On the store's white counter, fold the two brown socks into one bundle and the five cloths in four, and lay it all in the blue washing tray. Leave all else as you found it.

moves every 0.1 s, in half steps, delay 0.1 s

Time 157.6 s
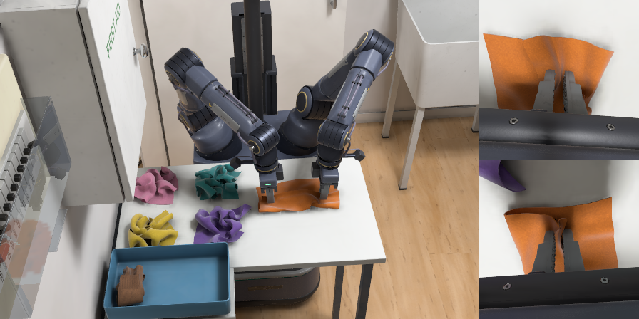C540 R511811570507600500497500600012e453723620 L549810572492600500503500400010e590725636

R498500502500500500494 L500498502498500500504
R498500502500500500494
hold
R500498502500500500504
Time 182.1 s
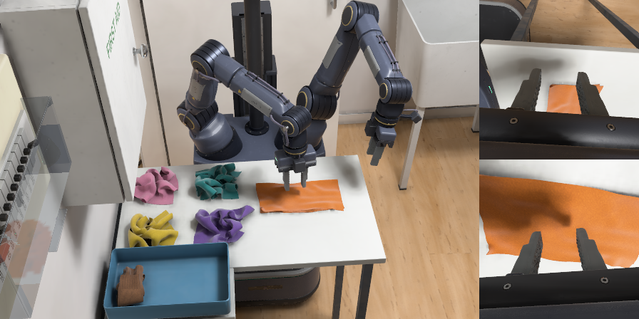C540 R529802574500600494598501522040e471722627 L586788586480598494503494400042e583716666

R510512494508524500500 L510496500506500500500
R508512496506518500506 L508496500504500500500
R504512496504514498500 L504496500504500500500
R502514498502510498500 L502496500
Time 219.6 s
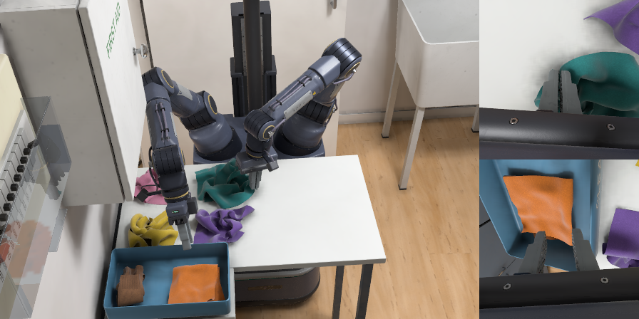C540 R455789510514589458501543590030e431733612 L498804578490599500407490463002e564724624

R519502527506500502500 L530490501500486502500
R527500533506502504500 L540488501502482502500
R529502533506502506500 L542488501502482502500
R531504537508502506500 L548486500502480502500
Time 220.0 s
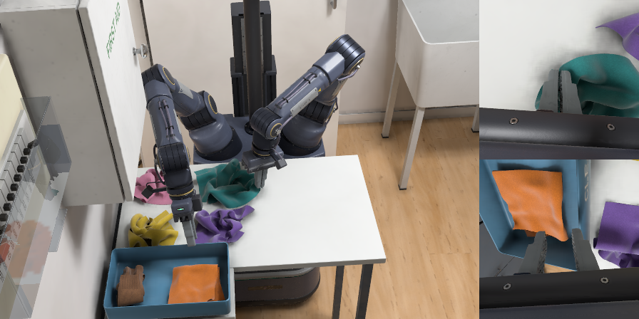C540 R458790514513591461501540592030e432731614 L504802578489599499411489456002e568722627

R533504539508502506500 L550484500502478500500
R533502541508502506500 L550484500504478500500
R531504543510502504500 L550486500504480502500
R529504545510502504500 L552488500502480502500
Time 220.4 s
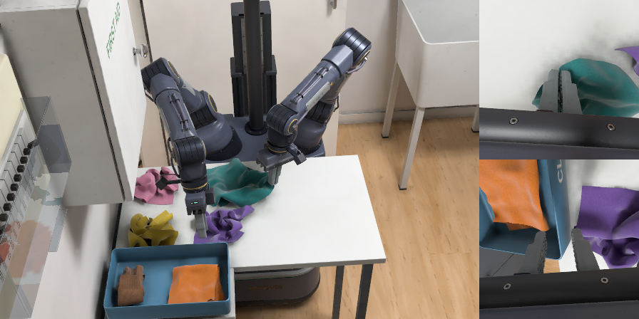C540 R465791522508593465500535594030e435728617 L514799577488599499419490443002e573721633

R526502547508502504506 L552488500502478502500
R522500547508502502500 L552490498502480500500
R518500547510502502500 L552494496504482500500
R514500551510502500500 L550498494502482500500
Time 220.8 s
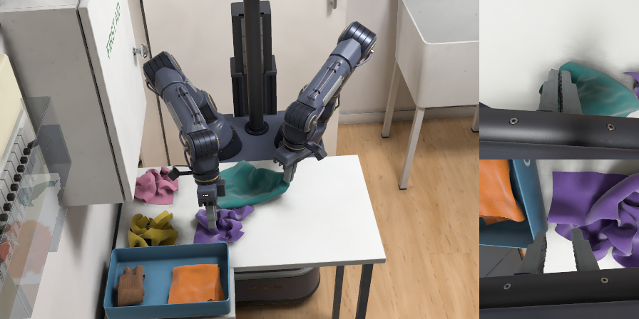C540 R471792532505596471501529596030e437725620 L525797577486599499429489431002e577719639

R510498552510504498500 L550500492502482502500
R508496558512504496500 L550502490502484502500
R508494560512504496500 L551502484502486502500
R506494566512504494500 L555504480502484500500
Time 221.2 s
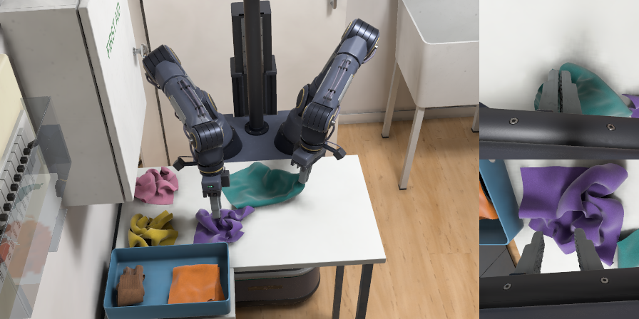C540 R473791543505598479504521598036e436722625 L536797575485599499438490422002e580719642

R506494568512506494500 L555504478502484500500
R506494568512506494500 L553506478502486502500
R506492568512506494500 L555506476502486502500
R504492566512504494500 L553506476502486500500
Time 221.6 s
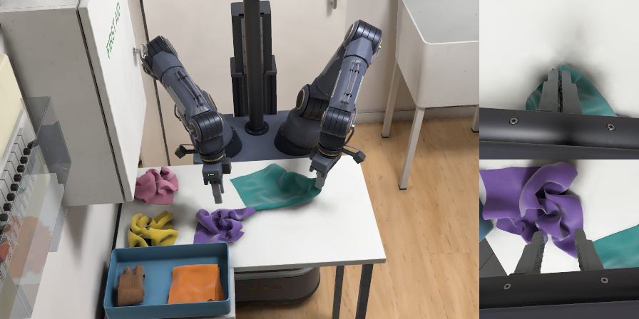C540 R475790556508599487508513599036e433719633 L547799570484599500447491416002e582720641

R504494562512504494500 L547506478502486500500
R502494558512506494500 L543506477502488500500
R502494554512506494506 L541504479500490502500
R502494548510504496500 L535504483500490502500
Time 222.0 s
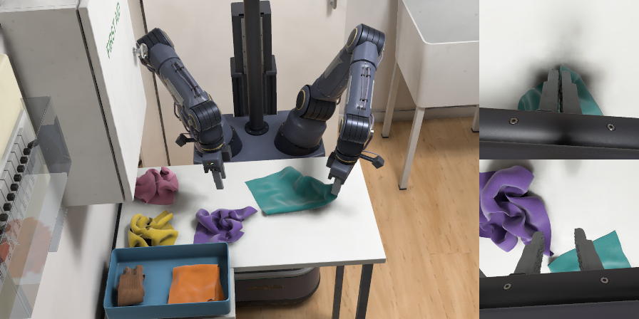C540 R475789570512599495512504599036e431717640 L558800564483599500456492411002e584722639

R503496540506502496500 L528502487500492500500
R501498524504502498500 L516500493
L506500500500498500500
hold
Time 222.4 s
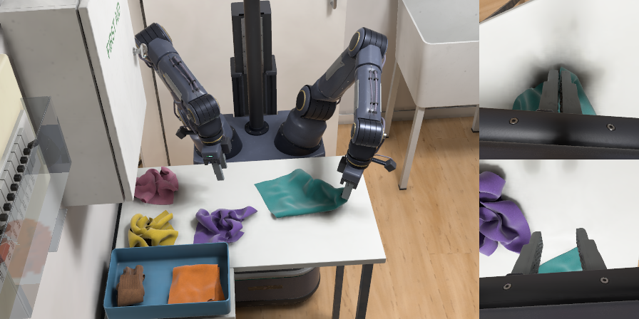C540 R476788578514599499515498599042e429716645 L564801561483598499460492408002e585723637

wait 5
L498498502
hold
hold
hold
R514506506498492502500
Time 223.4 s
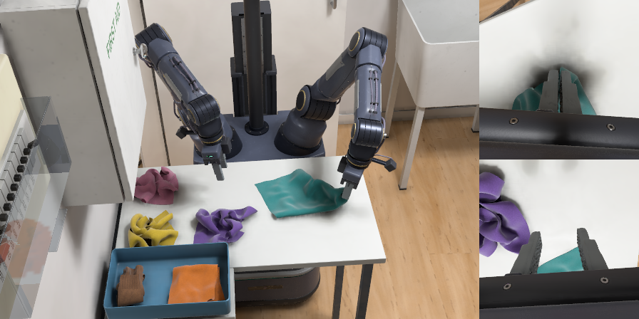C540 R476789578514599500515498599042e429716644 L564801561482598499461492408002e585723637

R530512509498484502500
R542516511498480504500
R546518512498478504500
R550520514496478504500
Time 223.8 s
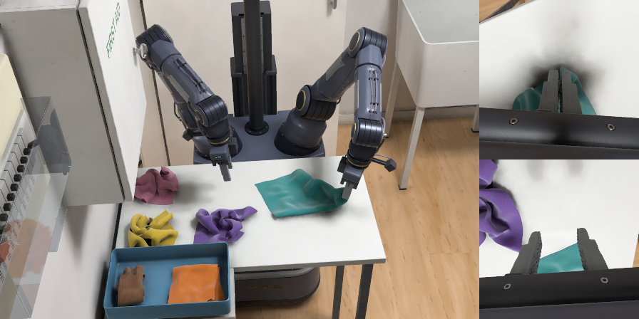C540 R481791579512599500505499600042e431717642 L564801561482598499461492408002e585723637

R554522514496476504500
R552524514498476506500 L498498502
R548526512498478506500
R544526509498480504500
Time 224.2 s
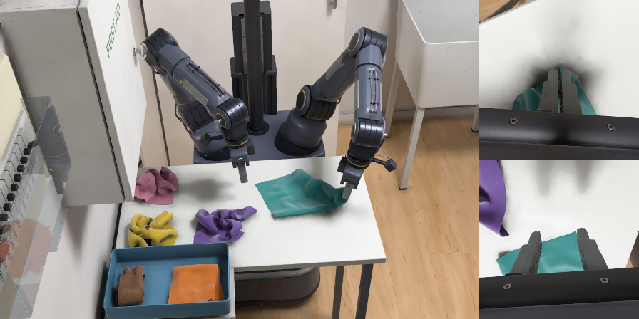C540 R492796581509600500488501599042e435717636 L564801561482598499461492408002e585723637

R538528507498482504500
R532532505498484506500
R528538505500486508500
R520538503500490508500
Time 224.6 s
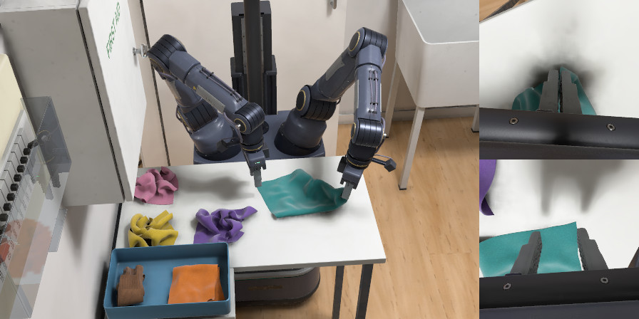C540 R501802583504600500474501597042e441719630 L564801561482598499461492408002e585723637

R516534501500494506500
R508524500
R500516502
R498510502
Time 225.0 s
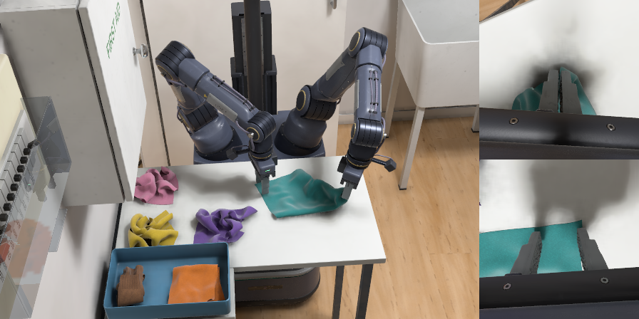C540 R505810583500600500469500595042e446721625 L564801561482598499461492408002e585723637

R498506502
R498504502
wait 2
R498504502500500500493
hold
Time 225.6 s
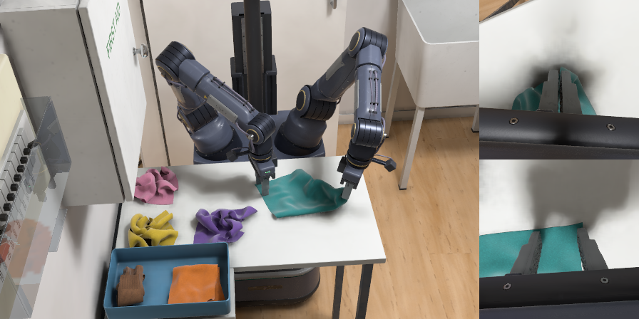C540 R505811583500600500470500595042e446721625 L564801561482598499461492408002e585723637

hold
hold
hold
hold
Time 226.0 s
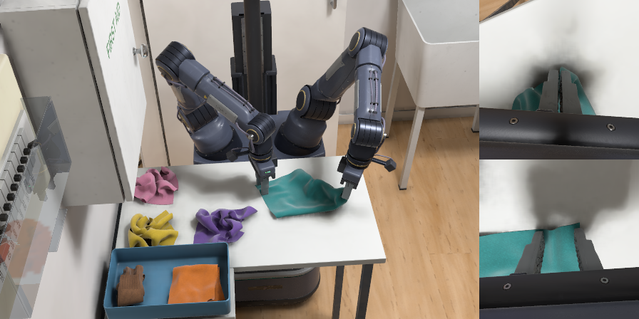C540 R505811583500600500469500595035e446721625 L564801561482598499461492408002e585723637

R498504502500500500497
hold
hold
hold
R498504502500500500494
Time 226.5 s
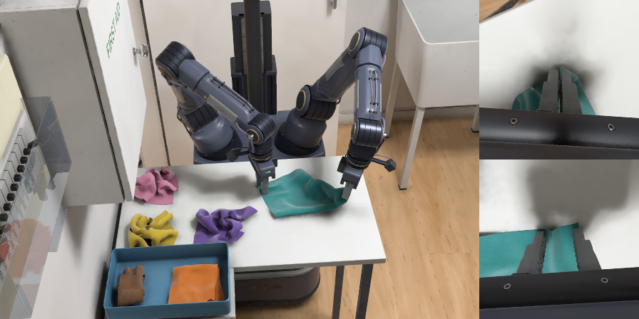C540 R505811583500600500469500595032e446721625 L564801561482598499461492408002e585723637

hold
hold
hold
R498504502500500500496
hold
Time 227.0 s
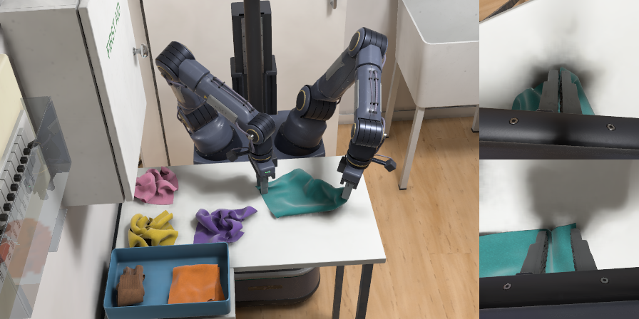C540 R505811583500600500469500595023e446721625 L564801561482598499461492408002e585723637

hold
hold
R498504502500500500495
hold
hold
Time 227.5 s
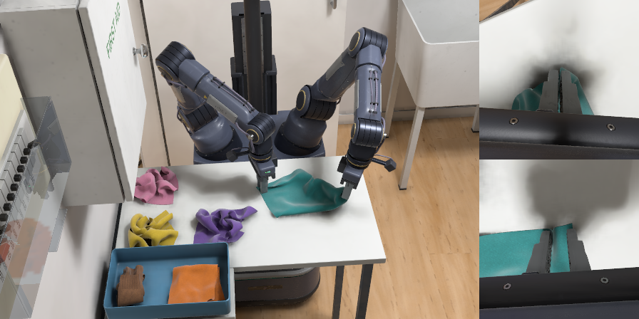C540 R505811583500600500469500595018e446721625 L564801561482598499461492408002e585723637

hold
R498504502500500500496
hold
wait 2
R498504502500500500495
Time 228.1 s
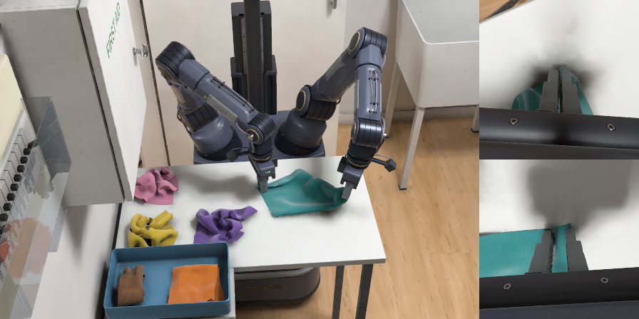C540 R505811583500600500469501595014e446721625 L564801561482598499461492408002e585723637

hold
hold
hold
R496504504500500500497
hold
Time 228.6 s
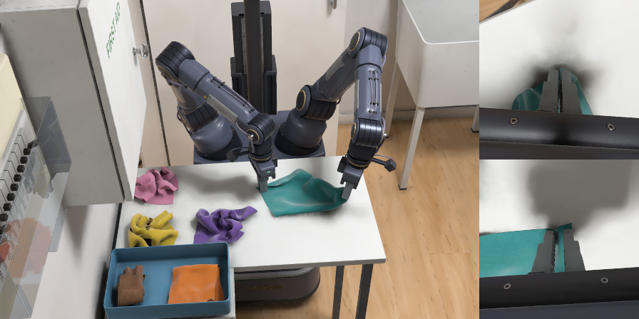C540 R505811582501600499469501595010e446721625 L564801561482598499461492408002e585723637

R498504502500500502503
R498504502
R498504502502500500495
hold
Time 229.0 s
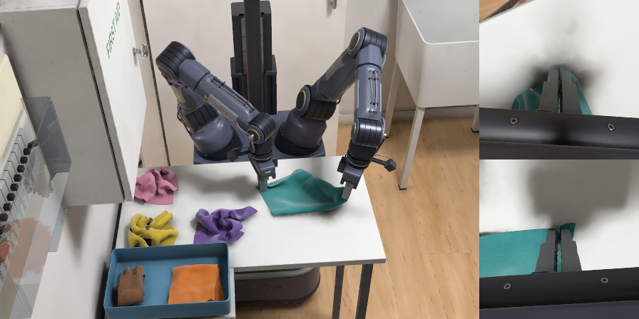C540 R505811582500600499469501595004e446721625 L564801561482598499461492408002e585723637

hold
hold
hold
hold
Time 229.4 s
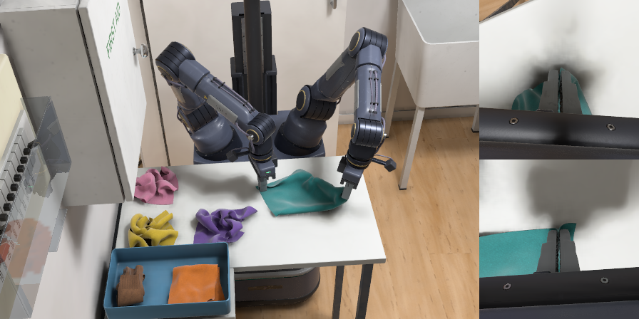C540 R505811582500600500469500595002e446721624 L564801561482598499461492408002e585723637

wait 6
R496500504 L502514500
R496498504 L506530498
R498494502 L506534498
R500490502 L506526498500500500510
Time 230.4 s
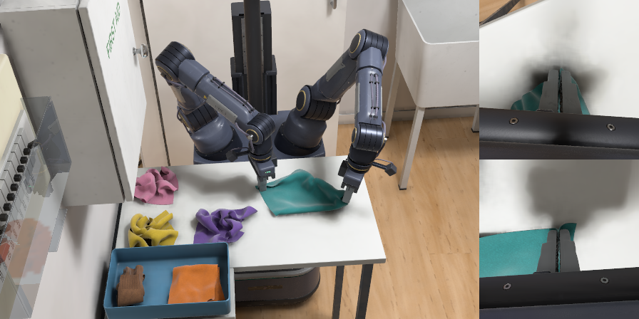C540 R505811583500600500469500595002e446721625 L565805561482598499461492408002e586724636

R498492502 L504514498500500500509
R498494502 L502502500500500500524
R496494502 L500494500
R494494502 L502490502500500500524
